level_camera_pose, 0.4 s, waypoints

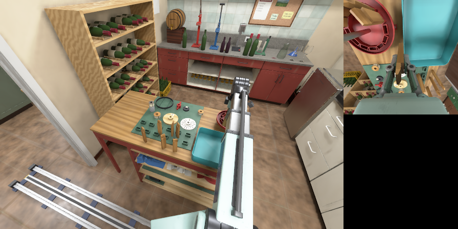R 358 608 633, 0 100 0, -38 0 -93, 13. Base. Camera 828, 0 69 73, 100 0 0
R589652408500600500462500407013 B500500500

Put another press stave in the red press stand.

R607658416501600500465500406000 B500499500
